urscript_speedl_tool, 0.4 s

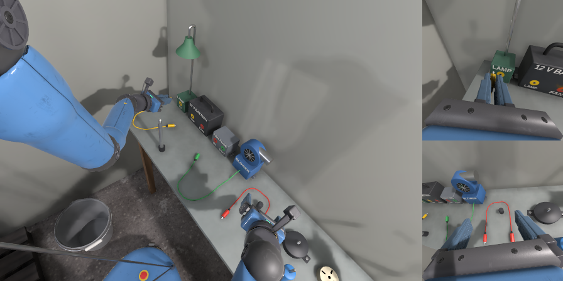R 228 566 214, 33 65 69, 82 16 -54, 94. L -116 646 741, 56 41 72, 75 10 -65, 13. Camera 1554, 11 77 62, 99 -14 0

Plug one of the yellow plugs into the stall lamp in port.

speedl(in_tool([0.000, 0.000, 0.000, 0.00, 0.00, 0.00]), a=5) # right
rq_move(0) # right
speedl(in_tool([-0.050, 0.036, 0.052, -0.41, -0.41, 0.02]), a=5) # left
rq_move(255) # left
